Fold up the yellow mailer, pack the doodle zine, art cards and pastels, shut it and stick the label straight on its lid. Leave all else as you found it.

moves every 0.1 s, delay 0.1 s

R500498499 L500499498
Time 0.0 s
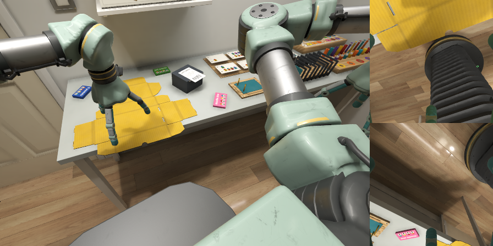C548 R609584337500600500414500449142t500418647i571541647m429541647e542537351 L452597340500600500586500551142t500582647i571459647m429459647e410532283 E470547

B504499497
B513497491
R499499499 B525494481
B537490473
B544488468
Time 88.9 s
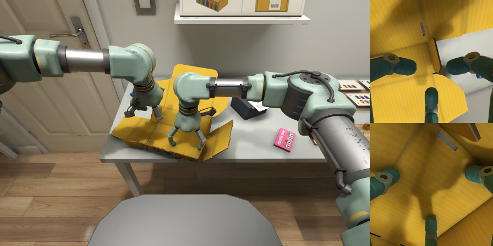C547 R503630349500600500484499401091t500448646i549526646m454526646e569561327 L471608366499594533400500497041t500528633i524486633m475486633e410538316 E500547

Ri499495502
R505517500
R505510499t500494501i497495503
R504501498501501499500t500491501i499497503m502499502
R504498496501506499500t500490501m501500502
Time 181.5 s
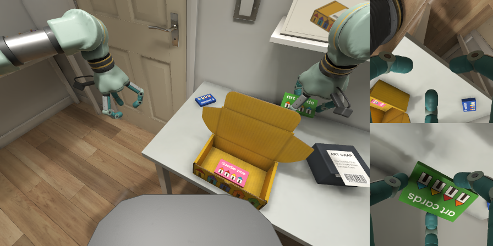C548 R585581345517594529411502545064t500460646i535519646m466520645e628520282 L451597353514599499433510574049t500532633i528484634m472484633e392541304 E500547

R454448463494501504500
R452455458494501505500
R450466454493502505500i486494496m512494497
R448479451493502505500
R449497451493502504500
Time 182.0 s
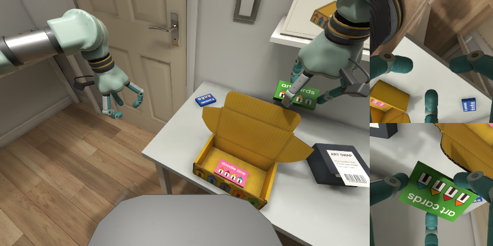C548 R568563331512597521412501547064t500460646i535519646m466520645e619503279 L451597353514599499433510574049t500532633i528484634m472484633e392541304 E500547

R450515453493501504500
R455534459493501504500
R461549467493501504500
R468560477493501505500
R475567485493501505500
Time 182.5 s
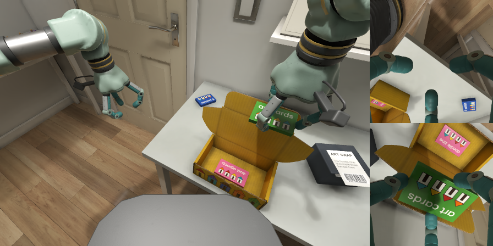C548 R550569315508599512413501548064t500460646i535519646m466520645e610497283 L452597353514599499433510574049t500532633i528484634m472484633e393541305 E500547

R481571494493501505500
R486574501493501505500
R491574507494501504500
R495574512495501504500
R497560512
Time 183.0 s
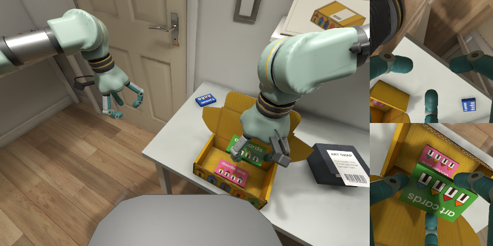C548 R542595312502600503413501550064t500460646i535519646m466520645e605510300 L452597353514599499433510574049t500532633i528484634m472484633e393541304 E500547

R499539508
hold
hold
hold
hold
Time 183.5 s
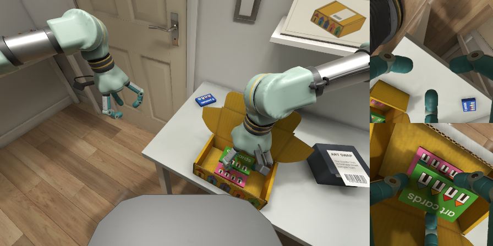C548 R541611315500600500414500550064t500460646i535519646m466520645e604522307 L451597353514599499433510574049t500532633i528484634m472484633e392541304 E500547

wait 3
R501499499
hold
hold
R501515499
R500530499
R500542499
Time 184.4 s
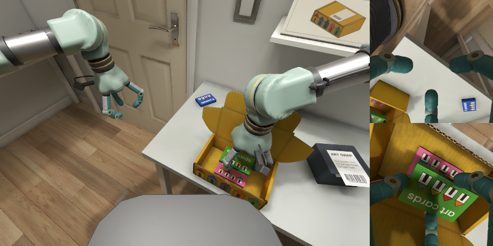C548 R541611315500600500414500550064t500460646i535519646m466520645e604522307 L452597353514599499433510574049t500532633i528484634m472484633e392541304 E500547

R500543499
R500536499i486495496m513496497
R500528499
R500517499t500508498i487495496m512496497
Rt500506499i491496498m509497498
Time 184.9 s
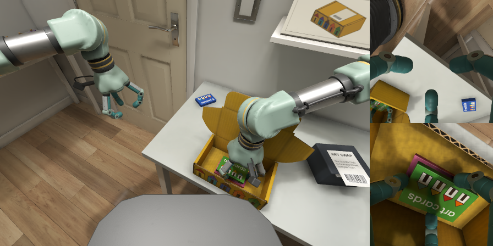C548 R541626315500600500414500550064t500460646i534520645m466520645e603534312 L452597353514599499433510574049t500532633i528484634m472484633e392541304 E500547

R500501499t500502500i497499500m503499500
R501496499t500499501i501500501m500500501
R501479499t500497501i502501501m498501501
R501459499t500500501i500500501m501500501
R501440497500498500500t500499500i500500501m500500501
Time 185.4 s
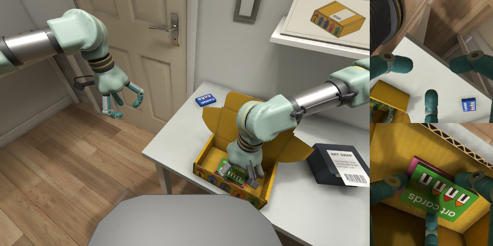C548 R541627315500600500414500550067t500459646i536521646m464521646e603535312 L451597353514599499433510574049t500532633i528484634m472484633e392541304 E500547

R503430493500495501500t500498500i501501500m498501500
R507426489501491501500t500496500i503502500m497501500
R512425486501487502500t500498500i501501500m498501500
R518426484502484502500i501501500
R525427482502482502500t500501500i499500500m501499500
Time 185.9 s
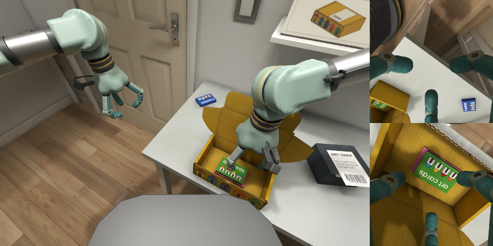C548 R543603313499600501410499544072t500456647i538522647m462522647e608517302 L452597353514599499433510574049t500532633i528484634m472484633e393541304 E500547

R532430480502481502500t500505499i495497499m506497499
R539434479502481502500t500503496i497498496m503498496
R547442480502480502500t500502500i497498500m502499500
R555450482502480502500t500504499i494497499m505497499
R562465486502481502500t500503495i499499495m501499495
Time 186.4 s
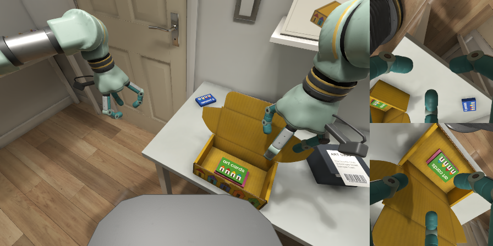C548 R555577307495600503403495522064t500459644i534520644m466520644e623510280 L451597353514599499433510574049t500532633i528484634m472484633e392541304 E500547

R567482491502481502500t500501499i499499499m502499499
R566504499503481502500t500498498i503502497m498501497
R562525507503481501500t500502495i499499494m501499494
R551544515503481501500i498499494m501499494
R541556521503482500500t500504494i497498494m503499494
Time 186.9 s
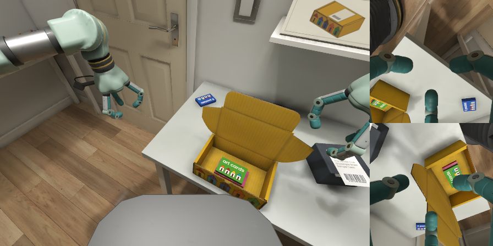C548 R578571306490599505401491496059t500462641i532518640m468518640e640526262 L451597353514599499433510574049t500532633i528484634m472484633e392541305 E500547

R529563525503484500500i498499496m502499496
R520563526503487500500i498499497m502499497
R512548519503491500500t500501498
R506529511t500502501i498499499m502499499
Ri495497498m505497498
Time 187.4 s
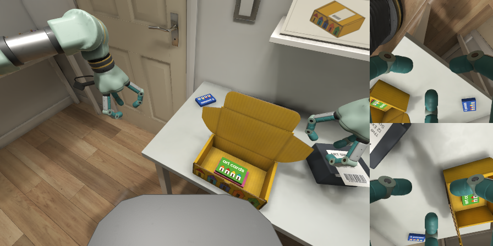C548 R590593315488599506403490476050t500466635i528516634m472516634e644542259 L451597353514599499433510574049t500532633i528484634m472484633e392541305 E500547

Rt500501499i500501500m499500500
Ri502501501m498501501
hold
Rm499501500
hold
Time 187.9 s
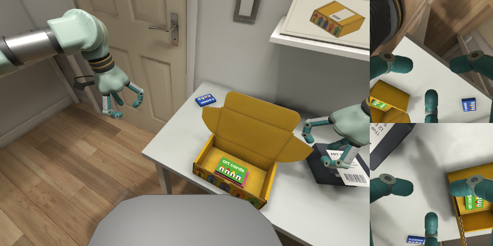C548 R590597316488599507404490474049t500468634i528516634m472516633e644543259 L451597353514599499433510574049t500532633i528484634m472484633e392541305 E500547

R499498499
R498498499
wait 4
B500501497
B501503489
B502505477
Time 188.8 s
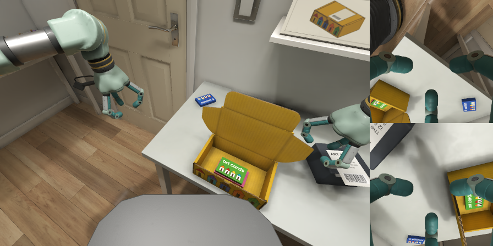C548 R590597316488599507404490474049t500468634i528516634m472517633e644543259 L451597353514599499433510574049t500532633i528484634m472484633e392541305 E500547

R499498499 B502508464
B503511452
B504514442
B505516433
B506517426
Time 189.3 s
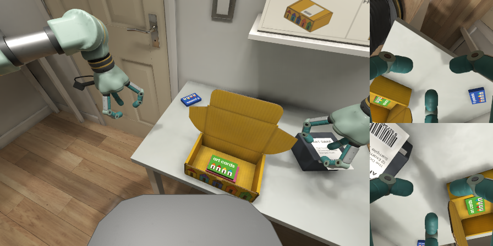C548 R590597316488599507404490474049t500468634i528516634m472517633e644543260 L451597353514599499433510574049t500532633i528484634m472484633e392541305 E500547

B507518420
B507519417
B506519416
B506519417
B506518421
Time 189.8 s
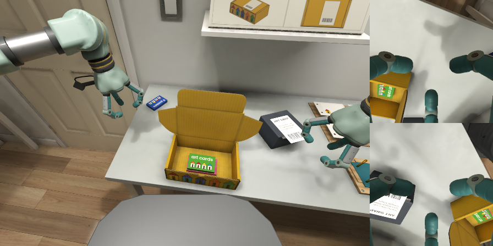C548 R590597316488599507404490474049t500468634i528516634m472517633e644543259 L451597353514599499433510574049t500532633i528484634m472484633e392541304 E500547

B506517426
B505515433
B505513442
B504511452
B503509464
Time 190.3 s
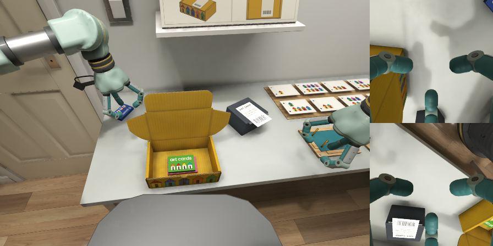C548 R590596316488599507404490474049t500468634i528516634m472517633e644543259 L451597353514599499433510574049t500532633i528484634m472484633e393541305 E500547

B501506476
B500502489
hold
hold
hold
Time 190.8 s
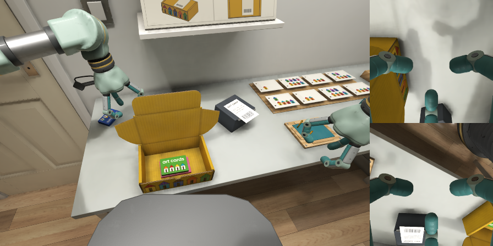C548 R590596316488599507404490474049t500468634i528516634m472517633e644543259 L451597353514599499433510574049t500532633i528484634m472484633e392541305 E500547

hold
hold
hold
hold
L491506507499494501500t500502502i502499502m498499502
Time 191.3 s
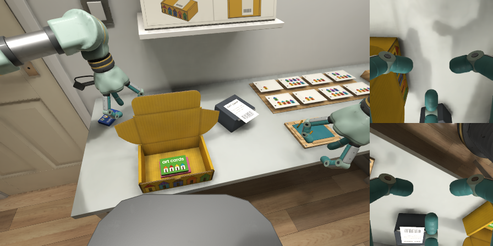C548 R590596316488599507404490474049t500468634i528516634m472517633e644543259 L451597353514599499433510574049t500532633i528484634m472484633e392541305 E500547

L482513514499488502500t500503504i504498505m496498505
L475519520498481503500t500504505
L474520522498477503500t500502502i502499503m498498503
L474520521498475503500t500503504i502498504m497498504
L475519521498474504500t500502502i502499503m498499503
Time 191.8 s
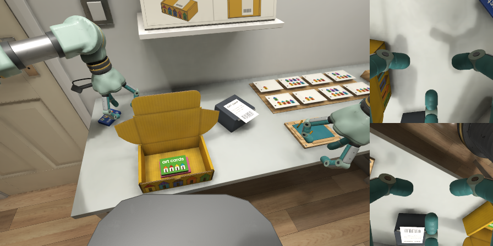C548 R590596316488599507404490474049t500468634i528516634m472517633e644543259 L445602359511599499420509560058t500536638i532481639m468481639e392543305 E500547

L475518520498473504500t500505506i504498505m496498505
L475518521498473504500t500503503i502499503m499499503
L475519520499473504500t500505505i504498505m496498505
L475519520499473504500t500503502i501499502m499499502
L475519520499473504500t500506502i504498502m496498502
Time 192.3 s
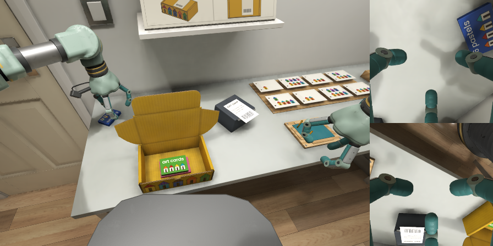C548 R590596316488599507404490474049t500468634i528516634m472517633e644543259 L435610367507600499404507529070t500542645i538478645m462478645e394546307 E500547

L475519521500473504500t500504501i503498501
L475519521500473504500t500506501i505497501m495497501
L475519521500473504500t500501500i502499500m498499500
L473521523500476503500t500504500i504498500m496498500
L471522524500481502500
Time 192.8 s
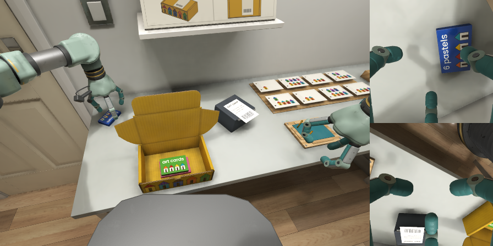C548 R590596316488599507404490474049t500468634i528516634m472517633e644543259 L426617375502600500400502494081t500548646i542476647m458476646e398549309 E500547

L477517518501488502500
hold
hold
hold
L499499499
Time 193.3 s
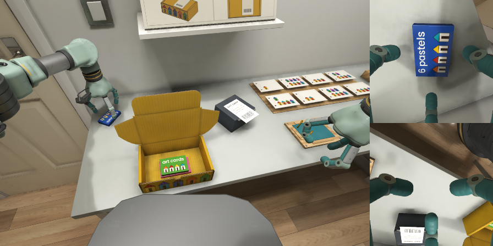C548 R590596316488599507404490474049t500468634i528516634m472517633e644543259 L419623380500600500402500480086t500551646i545474647m456475646e402553312 E500547

hold
L499501499
L499509499500501500500
L499518499500502500500
L499524498
L499524498t500497500i497502500m503501500
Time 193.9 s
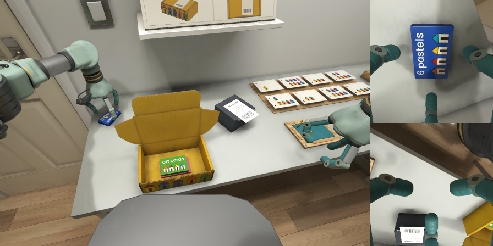C548 R590596316488599507404490474049t500468634i528516634m472517633e644543259 L419625380500600500402500481086t500551646i545474647m456475646e402555312 E500547

L499517498t500496500i495503500m505503500
L499509499t500497500i497501500m502501500
Lt500496500i495503500m505503500
Lt500496500i497501500m503502500
Li495502500m504502500
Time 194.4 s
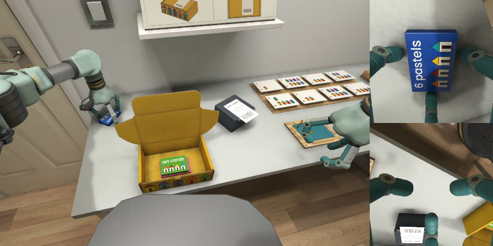C548 R590596316488599507404490474049t500468634i528516634m472517633e644543259 L419631380500600500402500482079t500547646i542476646m459476646e403558313 E500547

Lt500493499i489506499m509505499
L499501499500500500500t500489498i483509497m515508497
Lt500498496i497501498m501501496
Lt500501500i501500500m498499500
L500501499t500496500i496503499m503502500
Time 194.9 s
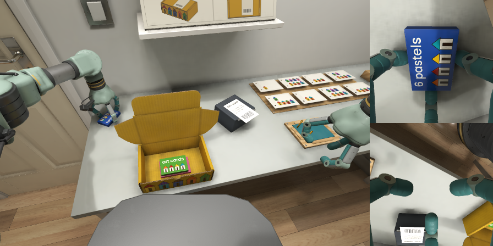C548 R590597316488599507404490474049t500468634i528516634m472517633e644543259 L419631380500600500402500482061t500540645i533480645m468481645e403559313 E500547

L500500498t500491500i490507499m510506499
Lt500491499i489507498m511506498
Lt500491498i488507497m509505497
L499501499
Lt500492497i489507496
L499500498
L498493491501501500500e492492497
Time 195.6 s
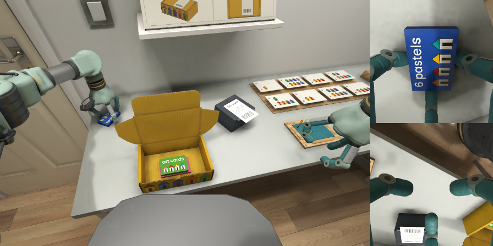C548 R590596316488599507404490474049t500468634i528516634m472517633e644543259 L419631380500600500402500482059t500539645i532481645m469482645e403559313 E500547

L497484481500503500500
L495478465500506500500
L494475449500510500500
L493476437500513500500
L493478430500515500500
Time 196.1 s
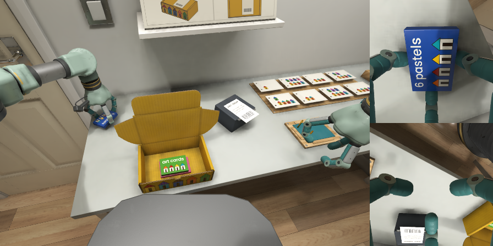C548 R590596316488599507404490474049t500468634i528516634m472517633e644543259 L418627373500600500401500487059t500539645i532481644m469482644e394553307 E500547

L495478428500516500500
L498479427499516500500i491507497
L502478427499517500500
L507478427499517500500
L513479428499517499500
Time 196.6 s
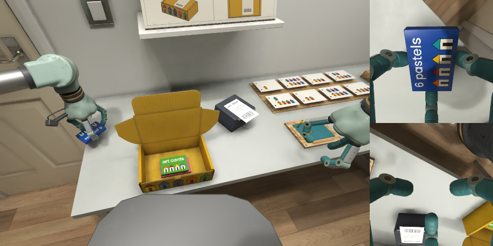C548 R590596316488599507404490474049t500468634i528516634m472517633e644543259 L417619347499600501400499507059t500539645i532481644m469482644e377548290 E500547

L520479431499517499500
L529481435499517500500e492487485
L538482441499517500500
L549485450499517500500
L557488459499517500500
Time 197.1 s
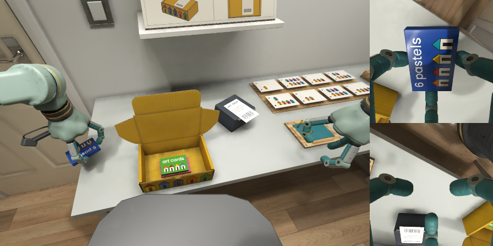C548 R590596316488599507404490474049t500468634i528516634m472517633e644543260 L426612322500600501404500528059t500539645i532481644m469482644e370544280 E500547

L564491470500517500500
L569494479500517500500
L572497489500517500500
L573499496499517500500i491508497m509503497
L573501503499517499500
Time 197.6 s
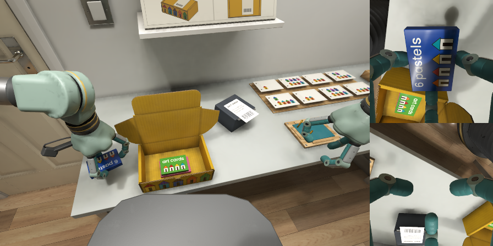C548 R590596316488599507404490474049t500468634i528516634m472517633e644543260 L449608312499600501413499549059t500539645i532481644m469482644e382538295 E500547

L573502508500516499500
L573503512500516499500
L572504516500516499500
L571505519500515499500i489506497m507504498
L566505520500512499500
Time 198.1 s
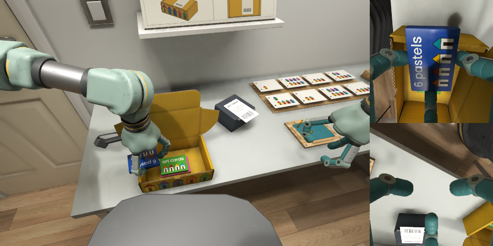C548 R590596316488599507404490474049t500468634i528516634m472517633e644543259 L477610315499600500425500566059t500539645i533482644m470482644e408536314 E500547

L548504515
L528501508501504499500
hold
hold
L500499499
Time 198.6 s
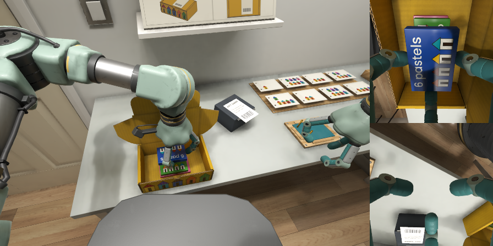C548 R590596316488599507404490474049t500468634i528516634m472517633e644543259 L494611321500600500433500574059t500539644i533481644m470482644e425538320 E500547

hold
R498499501500498500500 L500501499
R487499509501490500500 L499513500
R474499519502480500500 L499526500
R464498526503469500500 L498535500
